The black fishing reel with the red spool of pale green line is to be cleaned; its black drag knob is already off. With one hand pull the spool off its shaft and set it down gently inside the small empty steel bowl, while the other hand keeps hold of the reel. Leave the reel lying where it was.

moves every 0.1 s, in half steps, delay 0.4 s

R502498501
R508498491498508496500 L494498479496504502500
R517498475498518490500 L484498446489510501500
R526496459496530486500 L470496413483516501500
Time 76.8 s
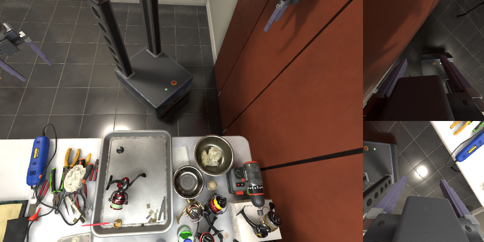C568 R383625339500600500432500427080e394562362 L602624410500600500432500427080e584562427

R529496451498536485500 L460496396480520501500
R532494448499538483500 L456494392479520503500
R533494450499538480500 L452492391477520502500
R535492448500538479500 L448490393477520502500
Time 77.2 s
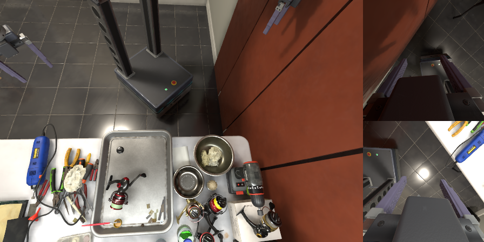C568 R386624334505600498424503435080e393562358 L599624401499600494428495431080e582562422

R533490450502538480500 L443488395479520503500
R535488448504536480500 L442486396478518504500
R535488451504536480500 L439486399478518504500
R535486451506536478500 L435484404478518504500
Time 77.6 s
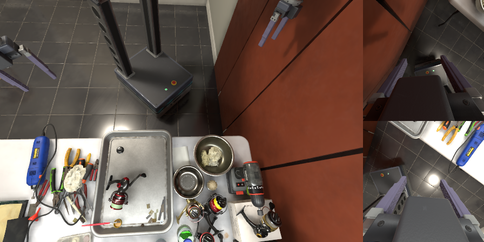C568 R392624326515599495412511454080e392562352 L591623382497598482420487442080e578562414

R534484452506536478460 L433482407479518503480
R535482451508536478460 L430480407478516504500
R537482452508536478460 L427478407479516506500
R537480452511534478500 L425476410479516506500
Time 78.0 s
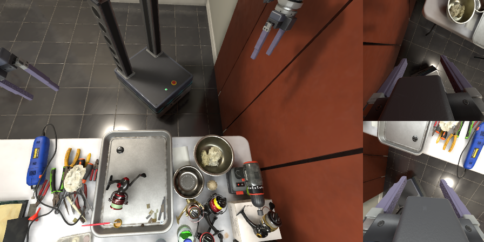C568 R398622315527596493406525477080e391562344 L579621361492595469414478455080e571562403

R535478454511534478460 L422476413479516506500
R534476452513534476465 L419474416479514506500
R534476455514532478500 L419474419479514506500
R534476455515532476500 L417472422479514506500
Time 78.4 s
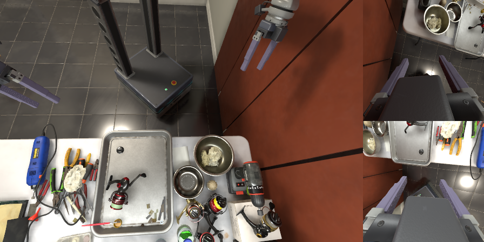C568 R406619304541591490409541505069e390562334 L563617340484588456410469470064e561562390

R534474455517530478500 L416472426479514506500
R534472455518530476500 L412470428479512506500
R534472455518530476500 L412468431481512507500
R534470455521530476500 L408468432481512507500
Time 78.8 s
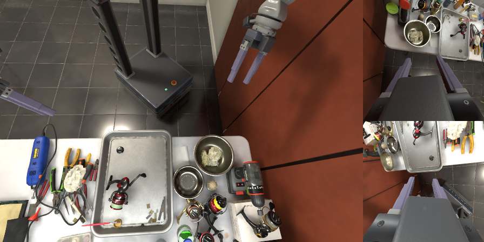C568 R413615295552585488421553530034e389562326 L547613324476581446409463484060e552562380

R533470457521528476500 L406466434481512507500
R531470458523526477500 L405466438482510508500
R531468458524526476500 L405464441481510510500
R531466458524526476500 L403464444482510508500
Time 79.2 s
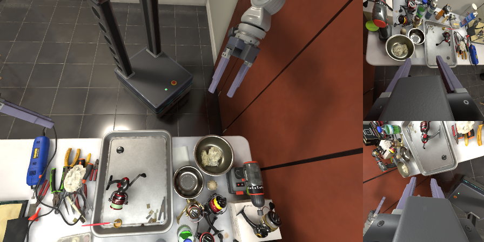C568 R419610285563577487438559552034e388562317 L529607309468572439409458497060e541562371

R531464458525524474500 L401464446482510508500
R533464460527522476500 L400464450482510508500
R531464458527522476500 L398462453484508510500
R530464460528520477500 L398462456484508510500
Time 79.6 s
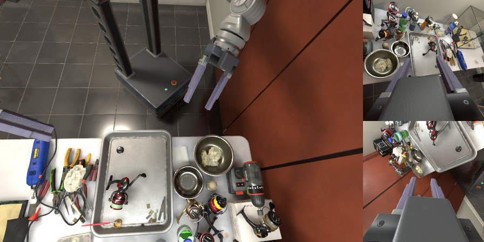C568 R425605277572568487459557571034e388562309 L510601297460562433412453509060e529562363

R529462461530520475500 L397460457482508511500
R526460461530518475500 L397460460484508510500
R526460461530518475500 L396462464485506511500
R527460463531516477500 L394462469485506511500
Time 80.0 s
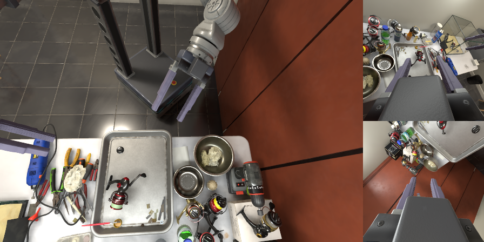C568 R431599268580558488479547586034e388562300 L489595287453552429416450519060e516562356

R527460463531514477500 L395460472485506511500
R525460466530512478500 L400462474487506512500
R521464470528512480500 L409466479489504509500
R514472481520508486500 L438476486492502506500
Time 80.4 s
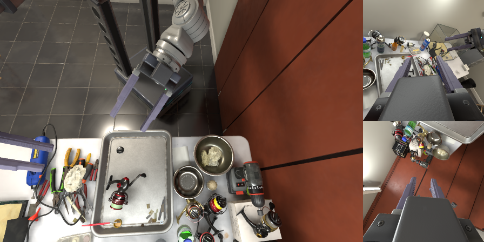C568 R436592260587547489497529596034e389562292 L468588279446541427420447529060e501562350

L471486496
hold
R502494501500500500500
hold
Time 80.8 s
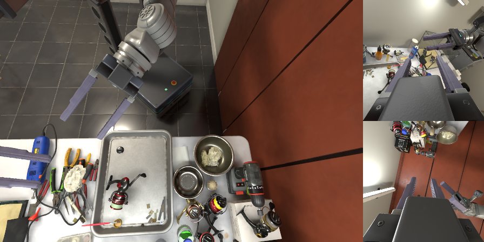C568 R440586254592538490507510599034e389562285 L450582274442532425424445535060e488562346

hold
R500496503
hold
L503496503
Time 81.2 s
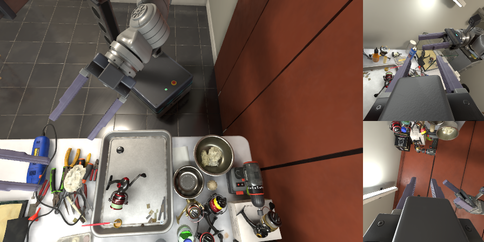C568 R440585253592537490507509599034e389562284 L450582274442532425425444535060e487562346

L505494504
hold
hold
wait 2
R502500501 L502502501
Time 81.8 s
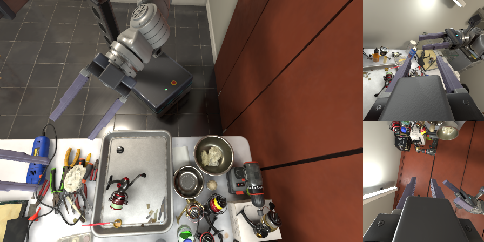C568 R440585253592537490507509599034e389562284 L450582274442532425425444535060e488562346

R502508501e498512499 L502508501e500512497
R502518501e498522499 L502518501e500522497
R502526501e498530499 L500526503e500530497
R500532503e497538500 L500534503e500538497
R500540503e500542500 L500540503e500542497
R500546503e500546500 L502548501e498546496
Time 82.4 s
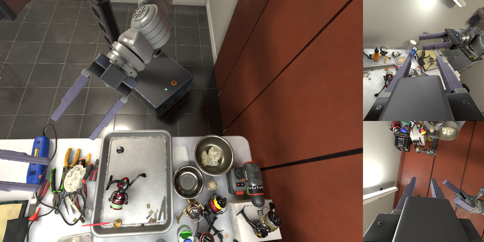C568 R440587253592537490507509599034e389564284 L450583274442532425425444535060e488564346

R502554501e501550498 L502554501e498550496
R502554501e503548500 L502556501499500502500e498548496
R502552501e501548498 L500552503e498548496
R502552501e500548500 L500552503e500548497
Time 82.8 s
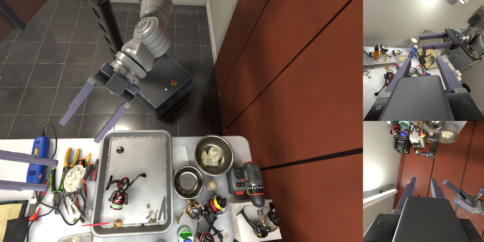C568 R440594253592537490507509599034e389572284 L450591274442532425425444535060e488572346

R502552501e500548500 L502552501e500548497
R503550503e500548500 L502550501e500548497
R502548504e500548500 L502550501e500548497
R500548503e500548500 L502550501e500548497
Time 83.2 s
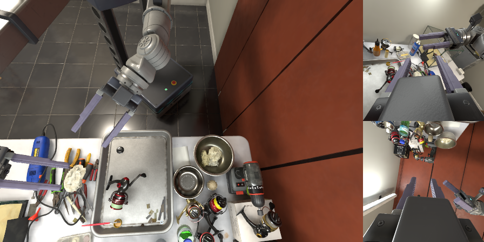C568 R440605253592538490507509599034e390582284 L450602274442533426424445535060e488582346

R500548503e498548499 L502550501e500548497
R502548501e498548499 L500550503e500548497
R502550501e500548500 L500550503e498548499
R502550501e498548499 L500552503e500548497
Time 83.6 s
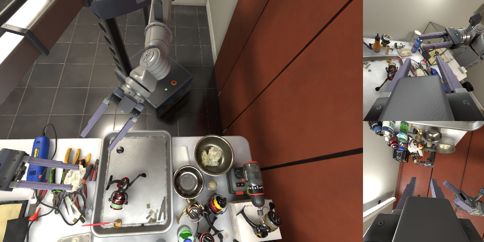C568 R440615254592538490507509599034e390592284 L450612274442533426424445535060e488592346

R502550501e498548499 L502552501e500548497
R502550501e500548500 L502552501e500548497
R502550501e498548499 L502552501e500548497
R500550503e498548499 L502550501e500548497
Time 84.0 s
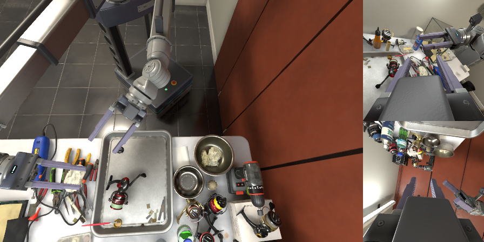C568 R440625253592538490507509599034e390602284 L450622274442533426424445535060e488602346

R500550503e498548499 L502550501e500548497
R500548503e498548499 L502550501e500548497
R502546501e498548499 L502548501e500548497
R502548501e498548499 L500550503e500548497
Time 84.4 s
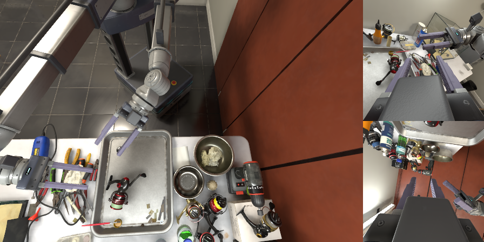C568 R440635253592539490507509599034e390612284 L450632274442533426424445535060e488612346

R500552500e498548499 L500552503e500548497
R500552500e498550499 L500552503e500550497
R502548501e498548499 L502550501e500548497
R502548501e500548500 L502550501e500548497
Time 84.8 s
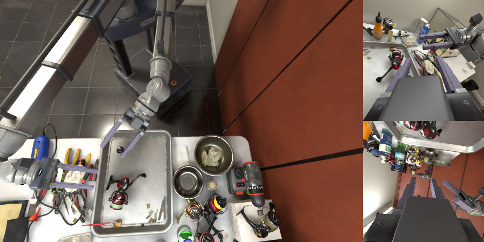C568 R440645254592538490507509599034e390622284 L450641274442533426424445535060e488622346

R500550503e500548500 L502550501e500548497
R500548503e500548500 L502550501e500548497
R500546503e499548502 L502548501e500548497
R502542501e497548500 L502542501e501548498
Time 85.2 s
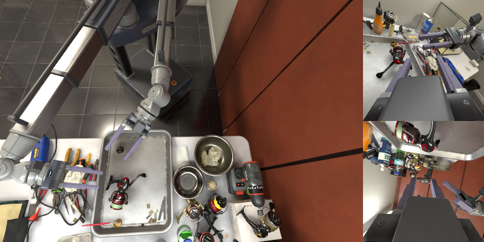C568 R440655253592538490507509599034e390632284 L450652274442533426424445535060e488632346

R502536501e497546500 L502536501e500546500
R502526501e497534500 L502526501e500534500
R502514501e498522499 L500516503e498522499
R502504501e498510499 L500508503e500510497
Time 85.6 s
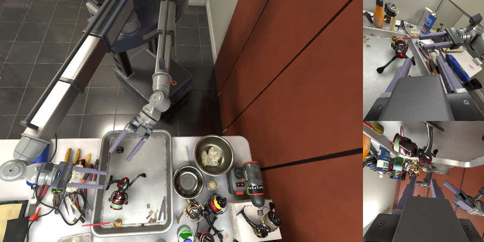C568 R440665254592538490507509599034e389642284 L450661274442532425424444535060e488642346

hold
hold
hold
R499512502501500508500
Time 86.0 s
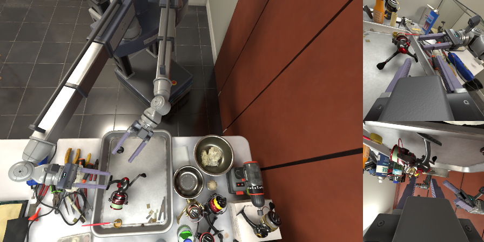C568 R440671254592537490507509599034e389647284 L450667275442531425425444535060e488647347

R499532502503500518500
R503548500503500527500
R507556501502500531500
R514556499502502531500
R517550499503502530500
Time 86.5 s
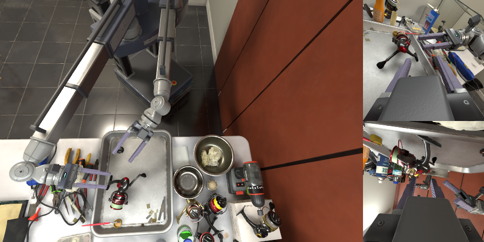C568 R440673254591540490506509599034e390647284 L450667275442531425425444535060e488647346

R517536499503500524500
R517524499501500517500
R510510501
hold
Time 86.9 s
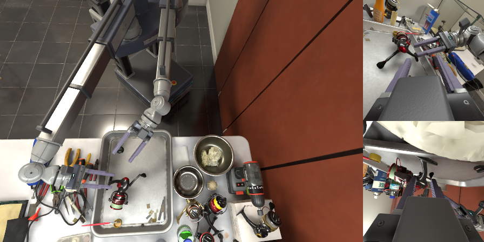C568 R441682253583555491505509600034e396647284 L450667275442531425425444535060e488647346

R502496501
R502496501
hold
hold
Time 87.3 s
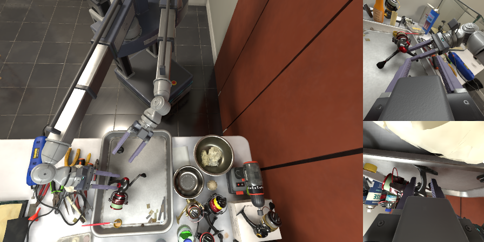C568 R444688253575565491505508600034e402647283 L450667275442531425425444535060e488647346

R502496501500500500466
hold
hold
hold
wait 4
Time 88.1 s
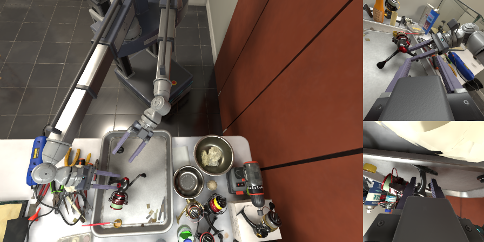C568 R444689253575565491505508600025e402647283 L450667275442531425425444535060e488647346

hold
hold
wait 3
R502494501
hold
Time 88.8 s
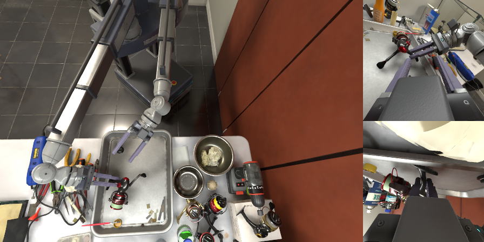C568 R444689253575565491505508600013e402647283 L450667275442531425425444535060e488647346

hold
R500492503 L502492501
R500480503e498486499 L502482501e500486497
R500464503e498470499 L502466501e500470497
R502446501e496458499 L502448501e501458498
R502434501e493452499 L500436503e500452500
R502432501e493450499 L500436503e500450500
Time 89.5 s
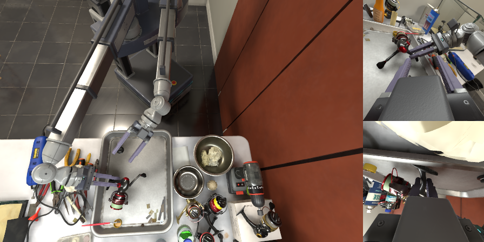C568 R444688253575565491505508600013e402646283 L450667274442531425425444535060e488646346

R500432503e493452499 L500438503e500452500
R500436503e494452498 L500440500e500452497
R500438503500500503500e496452499 L500444500e500452497
R500444500e498452496 L502448501e500452497
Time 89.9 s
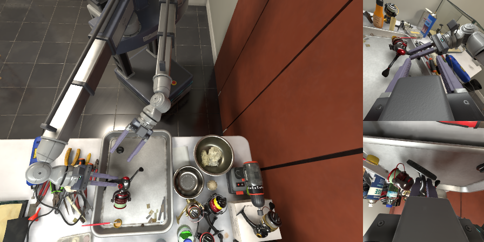C568 R445679253576564491505508600013e402637283 L450658274441530425425444536060e488637347

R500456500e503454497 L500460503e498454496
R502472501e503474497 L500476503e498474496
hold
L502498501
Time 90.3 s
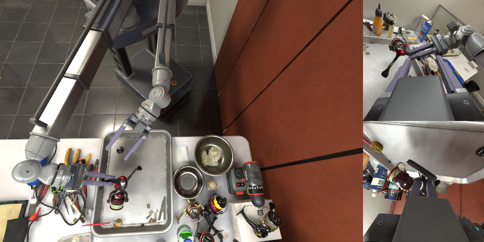C568 R445669253577564491505508600013e402627283 L450647274441530425425444536060e488627347

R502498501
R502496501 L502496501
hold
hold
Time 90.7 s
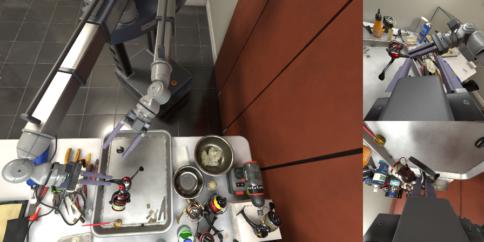C568 R445665253576565491505508600000e402624283 L450644275442531425425444535060e488624346

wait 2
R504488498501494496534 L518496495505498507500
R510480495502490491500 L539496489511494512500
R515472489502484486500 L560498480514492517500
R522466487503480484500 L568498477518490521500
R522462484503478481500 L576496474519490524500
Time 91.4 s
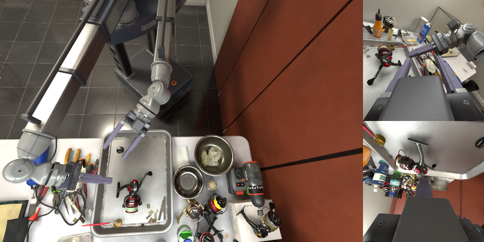C568 R445665253576565492505508600000e402624283 L450644274441531425425444535060e489624346

R520464486505478483500 L573496474519490524500
R516468490502480486500 L564496479517492520500
R514474493502484489500 L549496484512494516500
R508482497 L528496492506496508500
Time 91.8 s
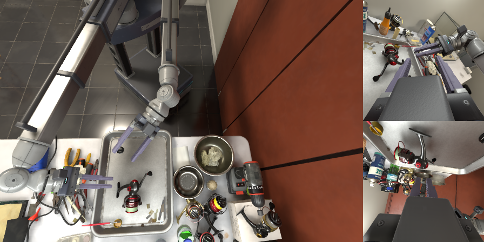C568 R448660251582557502494506600022e401624273 L462644270442531425431432525060e499624342

L510496498503498503500
hold
hold
hold
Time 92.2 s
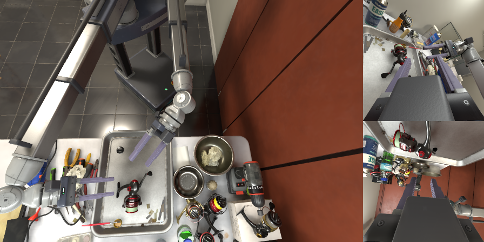C568 R451655248586549513482505598034e401624265 L473644266441531425440421514060e508624338

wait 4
R502498501 L499500502
R502510501e498514499 L499510502e497514500
R502528501e498532499 L500528503e497532500
R500546503e498546499 L502546501e498546499
R499556502e501550498 L502558501e497550497
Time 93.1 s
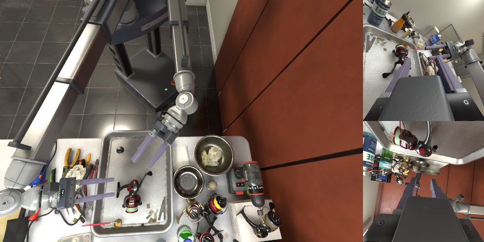C568 R451655248586549513482505598034e402624265 L473644266442532425440421513060e508624338

R500556503e503550500 L500558503e497550497
R502552501e501548498 L500552503e498548499
R502550501e501548498 L500548503e498548499
R500550500e500548497 L502548501e498548499
